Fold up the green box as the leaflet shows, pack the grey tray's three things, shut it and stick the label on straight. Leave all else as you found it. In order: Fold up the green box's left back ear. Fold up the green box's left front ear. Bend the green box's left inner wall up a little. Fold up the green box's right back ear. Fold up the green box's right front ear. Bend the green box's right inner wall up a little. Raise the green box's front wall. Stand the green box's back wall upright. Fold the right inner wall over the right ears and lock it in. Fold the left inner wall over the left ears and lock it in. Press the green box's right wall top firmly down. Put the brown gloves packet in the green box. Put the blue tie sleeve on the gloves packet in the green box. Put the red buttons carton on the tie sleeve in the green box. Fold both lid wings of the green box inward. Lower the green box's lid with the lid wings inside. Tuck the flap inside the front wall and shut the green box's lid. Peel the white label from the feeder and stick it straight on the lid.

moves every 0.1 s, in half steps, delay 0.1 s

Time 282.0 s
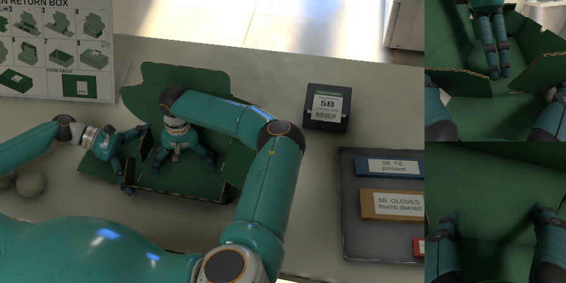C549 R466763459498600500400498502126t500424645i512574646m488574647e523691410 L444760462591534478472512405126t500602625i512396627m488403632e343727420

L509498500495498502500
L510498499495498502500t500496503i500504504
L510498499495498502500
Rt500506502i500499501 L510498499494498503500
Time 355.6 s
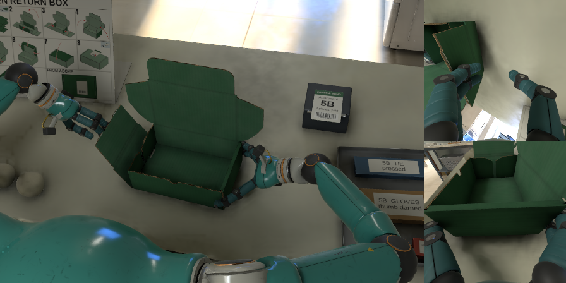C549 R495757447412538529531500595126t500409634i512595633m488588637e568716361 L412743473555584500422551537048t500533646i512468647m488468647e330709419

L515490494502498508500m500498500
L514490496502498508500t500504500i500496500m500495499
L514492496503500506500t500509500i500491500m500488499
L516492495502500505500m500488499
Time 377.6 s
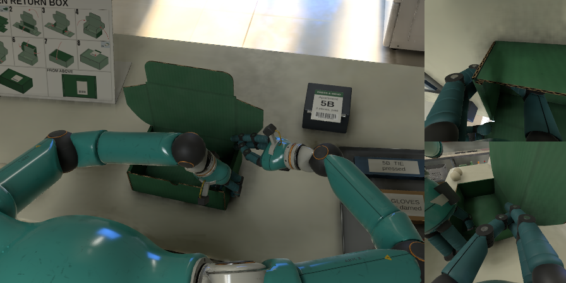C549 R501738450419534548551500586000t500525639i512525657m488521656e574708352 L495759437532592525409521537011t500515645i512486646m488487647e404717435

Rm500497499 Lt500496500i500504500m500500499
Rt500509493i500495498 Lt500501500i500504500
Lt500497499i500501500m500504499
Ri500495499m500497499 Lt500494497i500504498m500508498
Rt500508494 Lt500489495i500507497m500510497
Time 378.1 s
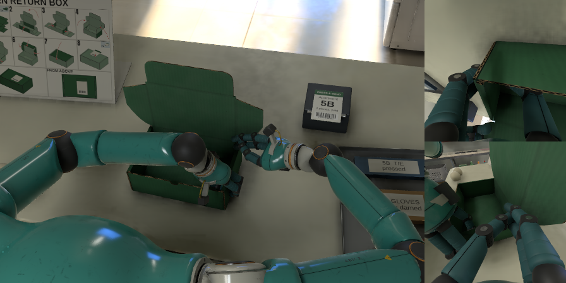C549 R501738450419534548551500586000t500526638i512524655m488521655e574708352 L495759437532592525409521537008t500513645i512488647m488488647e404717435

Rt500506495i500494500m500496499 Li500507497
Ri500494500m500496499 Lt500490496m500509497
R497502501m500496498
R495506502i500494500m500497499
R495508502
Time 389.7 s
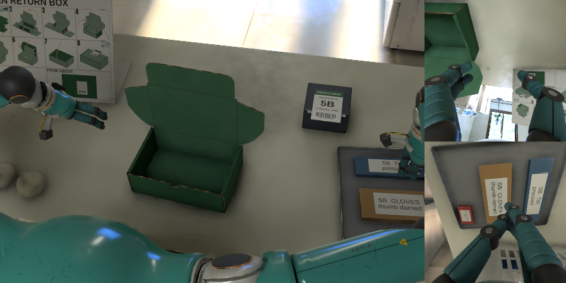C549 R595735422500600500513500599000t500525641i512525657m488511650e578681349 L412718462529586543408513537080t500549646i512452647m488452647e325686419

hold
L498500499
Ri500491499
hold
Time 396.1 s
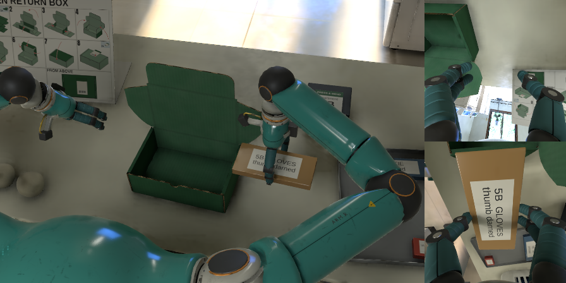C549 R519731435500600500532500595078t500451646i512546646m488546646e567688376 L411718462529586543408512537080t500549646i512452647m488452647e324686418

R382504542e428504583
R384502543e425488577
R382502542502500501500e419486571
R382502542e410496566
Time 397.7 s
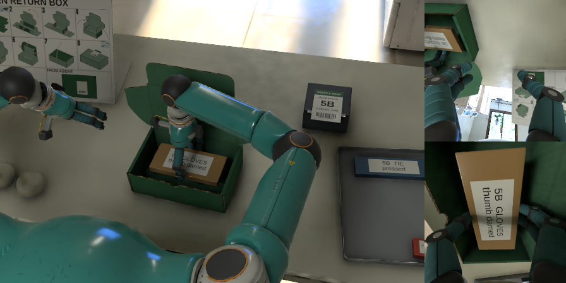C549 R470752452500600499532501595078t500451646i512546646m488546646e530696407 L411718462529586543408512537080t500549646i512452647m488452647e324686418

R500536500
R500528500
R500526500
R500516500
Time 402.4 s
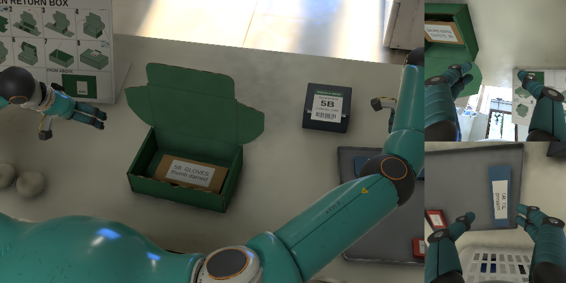C549 R597736449499600500513500599071t500455646i512543647m488543647e564683380 L411718462529586543408512537080t500549646i512452647m488452647e324686418

hold
hold
hold
R500506500t500501500i500499500m500499500
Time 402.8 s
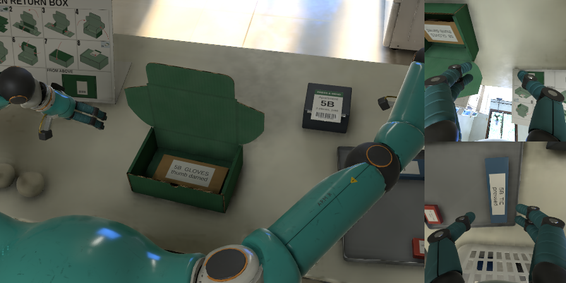C549 R600736449500600500511500599071t500455646i512543647m488543647e559682387 L411718462529586543408512537080t500549646i512452647m488452647e324686418

R497534505t500503500i500498500m500498500
R492566509t500507500i500494500m500494500
R492578509t500503500i500498500m500498500
R494572506500502500500t500499500m500501500
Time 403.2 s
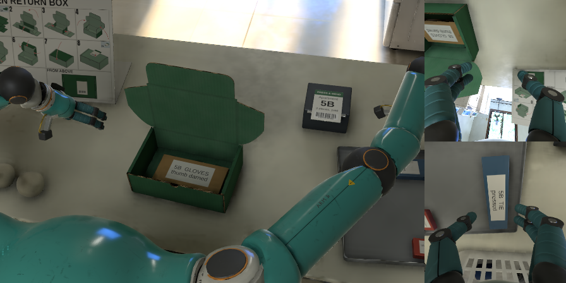C549 R599746451500600500512500599064t500459646i512540647m488540647e559686387 L411718462529586543408513537080t500549646i512452647m488452647e324686418

R497558505i500502500m500502500
R499544502t500498500
R499534502
R501530498
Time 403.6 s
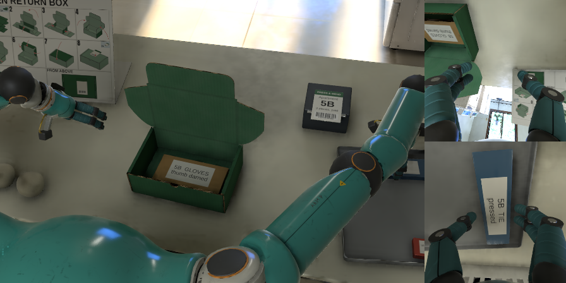C549 R599758451500600500513500599066t500458646i512541647m488541647e555692391 L411718462529586543408512537080t500549646i512452647m488452647e324686418

R500516500
hold
R500500500
Rt500504500i500496500m500496500
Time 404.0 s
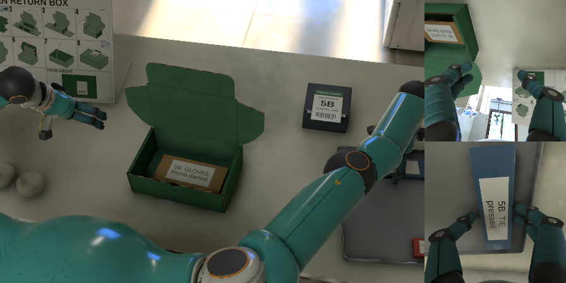C549 R598761451500600500513500599066t500458646i512541647m488541647e552694393 L411718462529586543408512537080t500549646i512452647m488452647e324686418

Rt500512500i500488500m500488500
Rt500512500i500488500m500488500
Rt500512500i500488500m500488500
Rt500504499i500499499m500498499
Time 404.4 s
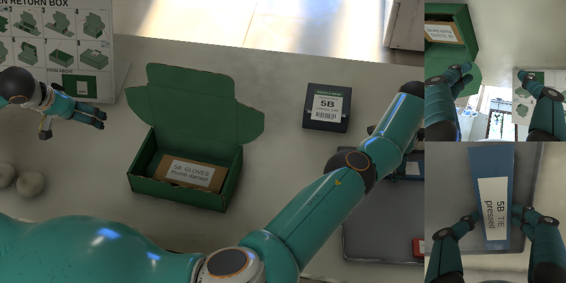C549 R599761451500600500513500599054t500464646i512534647m488535647e553694393 L411718462529586543408513537080t500549646i512452647m488452647e324686418

R500500500t500510497i500494498m500494498
Rt500517495i500489497m500489497
Ri500487498m500487498
Rt500517496i500486498m500486498
hold
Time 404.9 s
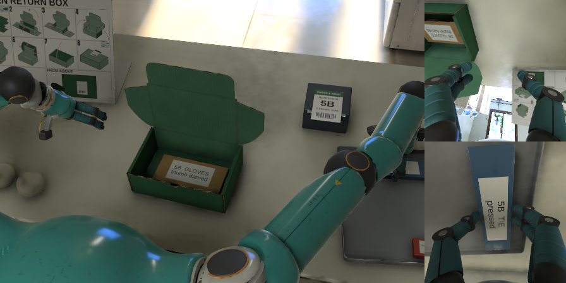C549 R599761451500600500513500599052t500466645i512535646m488535647e553694393 L411718462529586543408513537080t500549646i512452647m488452647e324686418

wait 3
R502498501e491496508
Re491496508
hold
hold
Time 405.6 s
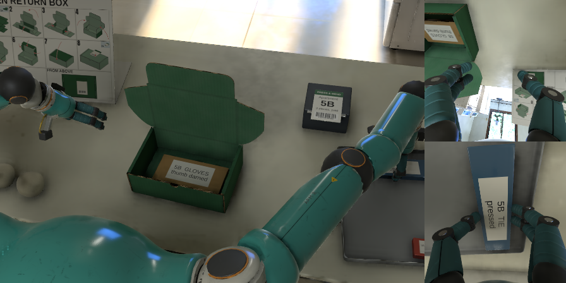C549 R599761451500600500513500599052t500466645i512535647m488535647e551693394 L411718462529586543408513537080t500549646i512452647m488452647e324686418

R500500500
R500496500
R501476503
R502454501e520476484
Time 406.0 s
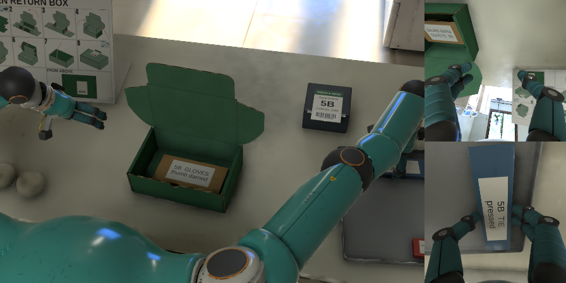C549 R599760451500600500513500599052t500466645i512535647m488535647e551693394 L411718462529586543408512537080t500549646i512452647m488452647e324686418

R500430500e536466470
R499412497
R498398499
R500400500
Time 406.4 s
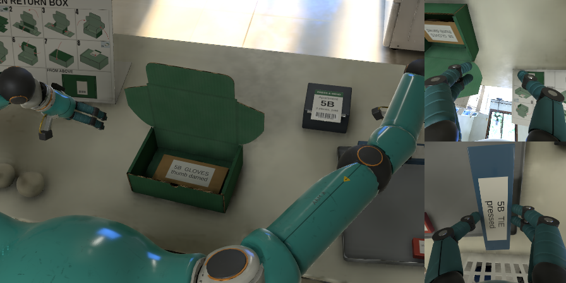C549 R599743451500600500513500599052t500466645i512534647m488535647e557686389 L411718462529586543408512537080t500549646i512452647m488452647e324686418

R498438499
hold
hold
hold
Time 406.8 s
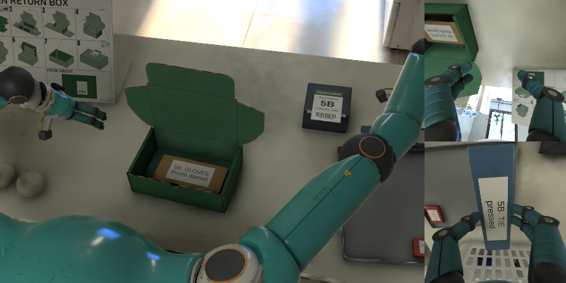C549 R599732451500600500512500599052t500466645i512534647m488535647e557679389 L411718462529586543408513537080t500549646i512452647m488452647e324686418

R499500502
hold
R494500499
R479500493500502500500
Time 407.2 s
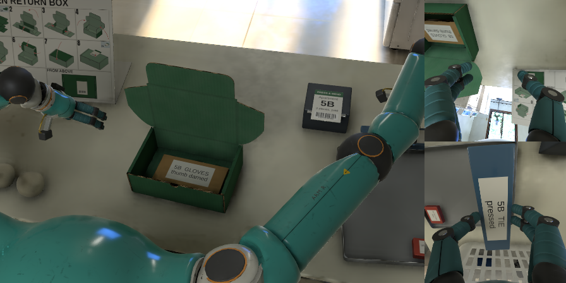C549 R598732452500600500512500599052t500466645i512534647m488535647e556679390 L411718462529586543408513537080t500549646i512452647m488452647e324686418

R467500486500504500500
R463500484500504500500
R463498484
R462498486499504502500
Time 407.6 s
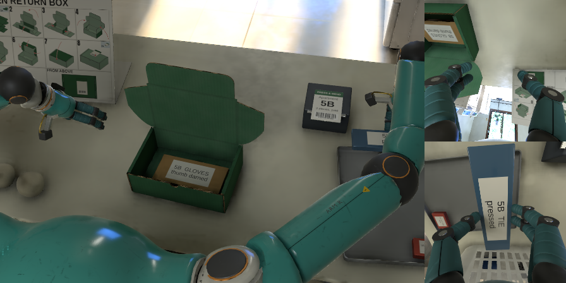C549 R592732449501600500515500599052t500466645i512534647m488535647e565681379 L411718462529586543408513537080t500549646i512452647m488452647e324686418

R455500482499506502500
R429500471500506500500
R404498462500508500500
R396496457501510503500e521488454
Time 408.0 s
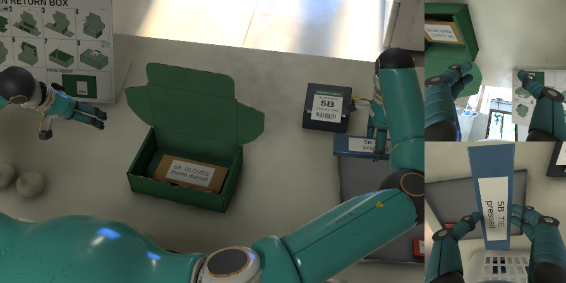C549 R578732443501600500519500598052t500466645i512534647m488535647e570681370 L411718462529586543408513537080t500549646i512452647m488452647e324686418

R391498457501512503500e515484460
R388498458499512502500
R388500462499510502500
R389498477499508502500
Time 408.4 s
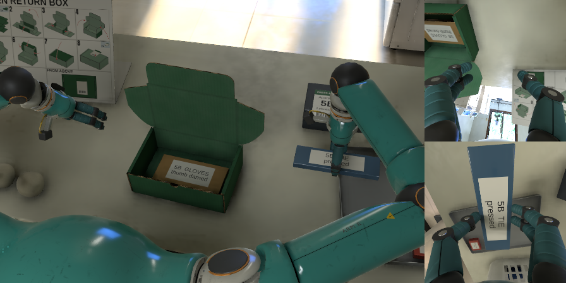C549 R554731434501600500527499596052t500466645i512534647m488535647e574679362 L411718462529586543408513537080t500549646i512452647m488452647e324686418

R389498490499506502500
R388498508499504502500
R388498524e468514569
R387500533e458512579
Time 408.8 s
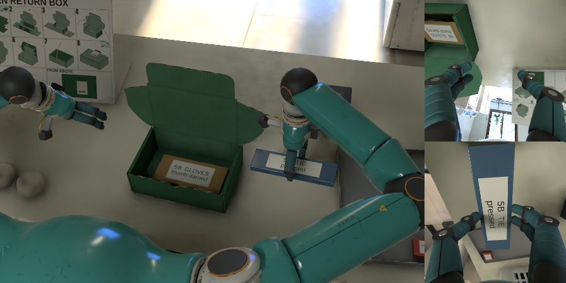C549 R529731433500600500531500595052t500466645i512534647m488535647e571681368 L411718462529586543408512537080t500549646i512452647m488452647e324686418

R389500538e446512584
R388500540
R388500540502500501500
R388500540
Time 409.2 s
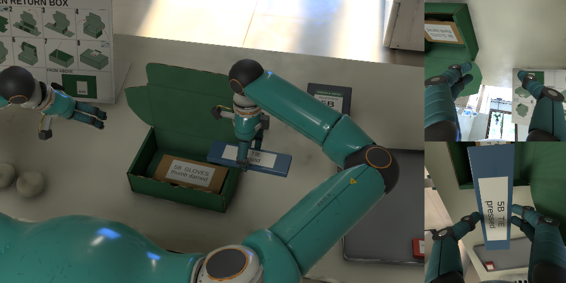C549 R504731441500600499531501595052t500466645i512534647m488535647e559683387 L411718462529586543408512537080t500549646i512452647m488452647e324686418

R391498539
R389500538
R397504536e414496555
R423516528
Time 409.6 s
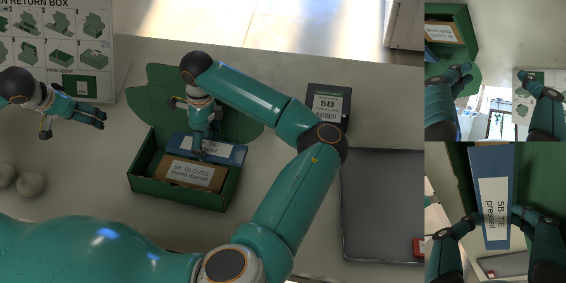C549 R480731449500600499531501595052t500466645i512534647m488535647e541685402 L411718462529586543408512537080t500549646i512452647m488452647e324686418

R453530517
R480546507
R496558500
R501568498
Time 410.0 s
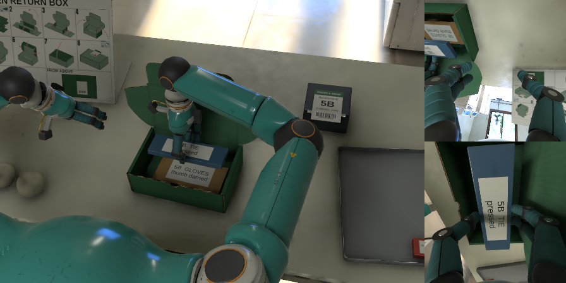C549 R471741452500600500532500595052t500466645i512534647m488535647e531690408 L411718462529586543408512537080t500549646i512452647m488452647e324686418

R500570500
R500556500
R500540500
R500532500
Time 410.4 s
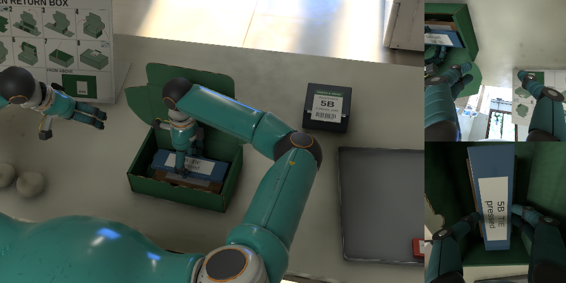C549 R471753452500600500532500595052t500466645i512534647m488535647e531696407 L411718462529586543408512537080t500549646i512452647m488452647e324686418

R500526500
R500514500
hold
hold
Rt500512498i500490498m500490498
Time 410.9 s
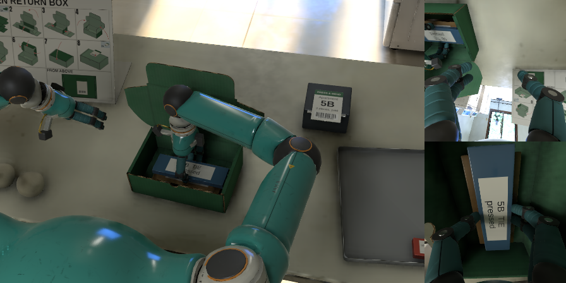C549 R470757452500600500532500595053t500464645i512535647m488535647e530699406 L411718462529586543408512537080t500549646i512452647m488452647e324686418

Rt500503500i500497500m500497500
Rt500499500i500501500m500501500
Rt500498500i500502500m500502500
Rt500497500i500503500m500503500
R501502498t500496500i500504500m500504500
Rt500495500i500504500m500504500
Rt500497500
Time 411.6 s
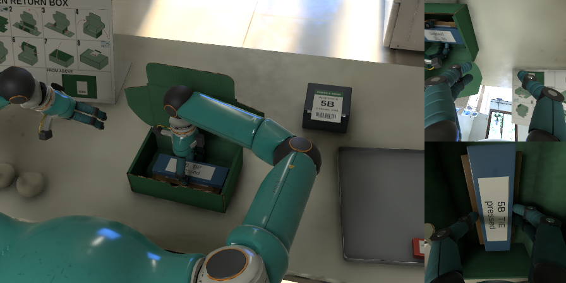C549 R470757452500600500532500595061t500461645i512538647m488539647e530699406 L411718462529586543408513537080t500549646i512452647m488452647e324686418

hold
hold
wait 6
R500472500
R500442500e504460505
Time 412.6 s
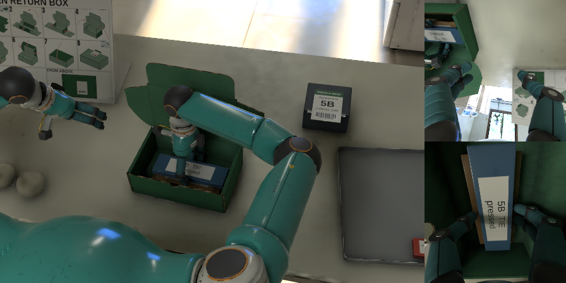C549 R471756452500600500532500595065t500459645i512540647m488541647e531699406 L411718462529586543408513537080t500549646i512452647m488452647e324686418

R504420497e507452504
R511414492t500503500i500497500m500497500e512454500
R526416487t500506500i500496500m500496500
R544428479t500502500i500497500m500497500
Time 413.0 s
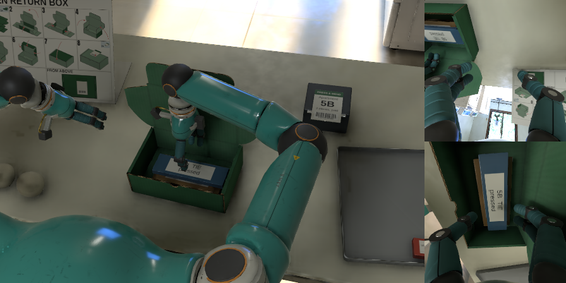C549 R473739451500600500532500595063t500460645i512540647m488540647e532690407 L411718462529586543408513537080t500549646i512452647m488452647e324686418

R574456466t500507499i500494499m500494499
R601484456t500499500i500499500m500499500
R614496449i500501500m500501500
R616498448
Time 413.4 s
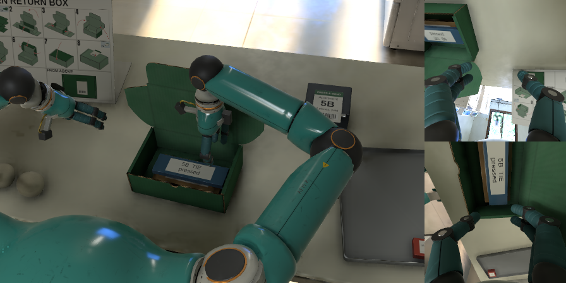C549 R491731443500600501531500595054t500464645i512535646m488536646e546685399 L411718462529586543408513537080t500549646i512452647m488452647e324686418

R614498449
R614498449e573480408
R615498450
R616500448
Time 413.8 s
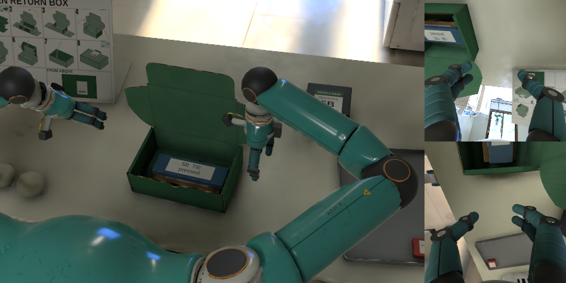C549 R517730432500600501531499595058t500462645i512537646m488537646e565682379 L411718462529586543408513537080t500549646i512452647m488452647e324686418

R615504447498498499500
R614506449498496499500
R614508449497494501500
R614508449
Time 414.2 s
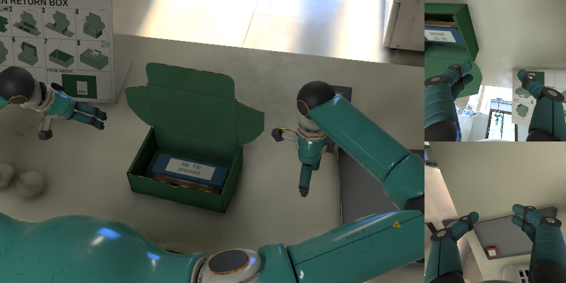C549 R542731421500600500529500596059t500462645i512537646m488538646e576677356 L411718462529586543408513537080t500549646i512452647m488452647e324686418

R615508450500496500500
R614508449500494500500
R615508447498494499500
R616508448498494499500
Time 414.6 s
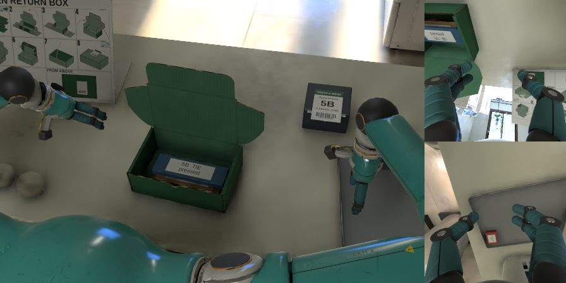C549 R568733409499600500526500597059t500462645i512537646m488538646e578669337 L411718462529586543408513537080t500549646i512452647m488452647e324686418

R614510449500494500500
R615510447
R615508447501496498500
R607506452501494498500
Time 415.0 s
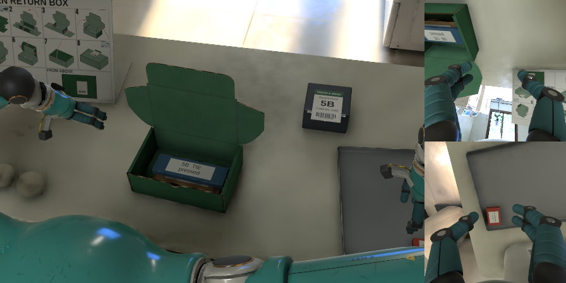C549 R594735398499600500522500597059t500462645i512537646m488538646e576663327 L411718462529586543408513537080t500549646i512452647m488452647e324686418

R564504472
R521502491
hold
hold
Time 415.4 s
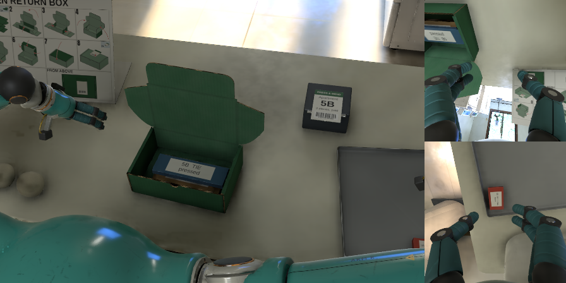C549 R606736393500600500520500598059t500462645i512537646m488538646e576662326 L411718462529586543408513537080t500549646i512452647m488452647e324686418

hold
hold
R499512502500466500500t500491500i500508500m500508500
R499524502499430502500t500489500i500511500m500510500
R500528500499418502500m500509500
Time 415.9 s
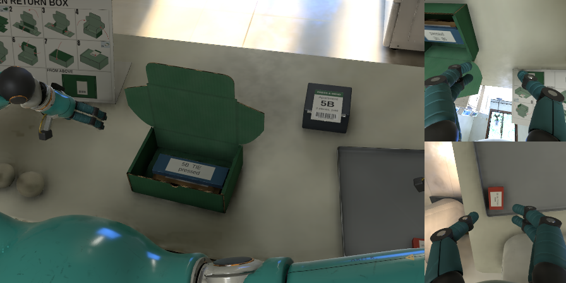C549 R606737393500600501510499600061t500460645i512539646m488539646e576662326 L411718462529586543408513537080t500549646i512452647m488452647e324686418

R500526500500420500500i500505500
R500526500500420500500
R499528502500418500500
R499528502500418500500
